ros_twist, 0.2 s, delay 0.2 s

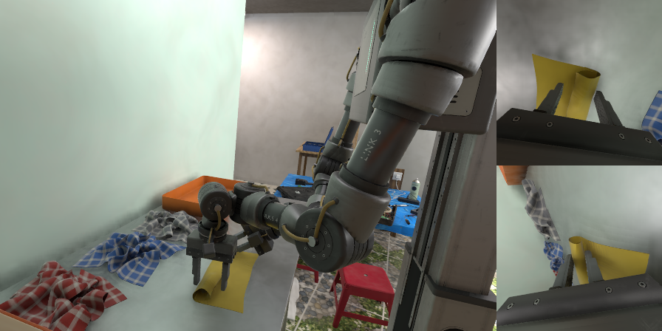R 425 -51 26, 82 6 -57, -57 -4 -82, 23. L 414 135 31, 0 0 -100, 100 8 0, 59. Base. Camera 201 670 452, 25 -94 -21, -96 -27 8

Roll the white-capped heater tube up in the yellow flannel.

right_twist: {linear: {x: 0.000, y: 0.000, z: 0.000}, angular: {x: 0.00, y: 0.00, z: 0.00}}
right_gripper: {position: 0.020}
left_twist: {linear: {x: -0.004, y: -0.001, z: -0.001}, angular: {x: 0.00, y: 0.00, z: 0.00}}
left_gripper: {position: 0.056}
cmd_vel: {linear: {x: 0.000, y: 0.000}, angular: {z: 0.00}}
